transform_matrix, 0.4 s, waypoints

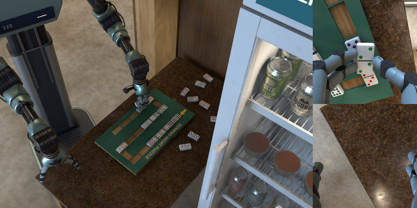R 580 -107 110, 0 0 -100, 0 100 0, 126, tips 0 -75 146, 12 74 147, -12 74 147. L 372 359 53, 0 0 -100, -100 7 0, 21, tips 0 20 145, 12 -19 146, -12 -18 146. Base. Camera 1370 -104 1398, -55 30 -78, 48 88 0
right matrix: -1.000 0.000 -0.002 0.580 0.000 1.000 -0.001 -0.107 0.002 -0.001 -1.000 0.110; gripper: 0.126; thumb: 0.000 -0.075 0.146; index: 0.012 0.074 0.147; middle: -0.012 0.074 0.147
left matrix: -0.071 -0.997 -0.004 0.372 -0.997 0.071 -0.001 0.359 0.001 0.004 -1.000 0.053; gripper: 0.021; thumb: 0.000 0.020 0.145; index: 0.012 -0.019 0.146; middle: -0.012 -0.018 0.146
base: 0.000 0.000 0.000

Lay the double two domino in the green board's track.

right matrix: -1.000 0.000 -0.003 0.580 0.000 1.000 -0.001 -0.107 0.003 -0.001 -1.000 0.110
left matrix: 0.236 -0.972 -0.005 0.421 -0.972 -0.236 0.003 0.249 -0.004 0.004 -1.000 0.059; gripper: 0.006; thumb: 0.000 0.010 0.141; index: 0.012 -0.013 0.144; middle: -0.012 -0.010 0.144
